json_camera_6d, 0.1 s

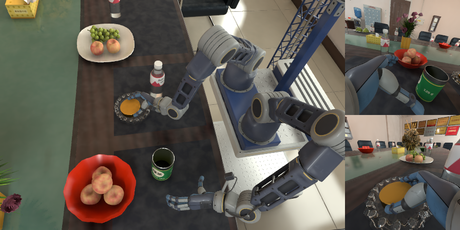R -172 -40 1178, -81 45 37, -30 -87 38, 76, tips 14 -5 104, 19 78 107, 3 89 105, -10 87 103. L 39 239 902, -54 -34 77, 83 -38 41, 81, tips 12 28 91, 18 -107 92, 3 -107 94, -11 -108 90. Camera 1012, 9 -55 -83
{"right": {"position": [-0.172, -0.040, 1.178], "rotation": [-0.495, -0.201, -0.846, -0.302, -0.873, 0.384], "gripper": 0.076, "thumb": [0.014, -0.005, 0.104], "index": [0.019, 0.078, 0.107], "middle": [0.003, 0.089, 0.105], "ring": [-0.010, 0.087, 0.103]}, "left": {"position": [0.039, 0.239, 0.902], "rotation": [-0.155, -0.859, -0.487, 0.830, -0.381, 0.408], "gripper": 0.081, "thumb": [0.012, 0.028, 0.091], "index": [0.018, -0.107, 0.092], "middle": [0.003, -0.107, 0.094], "ring": [-0.011, -0.108, 0.090]}}

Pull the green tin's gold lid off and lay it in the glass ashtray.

{"right": {"position": [-0.172, -0.039, 1.181], "rotation": [-0.495, -0.201, -0.846, -0.302, -0.872, 0.384], "gripper": 0.061, "thumb": [0.013, -0.003, 0.104], "index": [0.019, 0.079, 0.107], "middle": [0.003, 0.085, 0.106], "ring": [-0.010, 0.087, 0.103]}, "left": {"position": [0.038, 0.239, 0.902], "rotation": [-0.155, -0.859, -0.487, 0.830, -0.381, 0.408], "gripper": 0.081, "thumb": [0.012, 0.029, 0.092], "index": [0.017, -0.107, 0.092], "middle": [0.003, -0.108, 0.094], "ring": [-0.011, -0.108, 0.090]}}
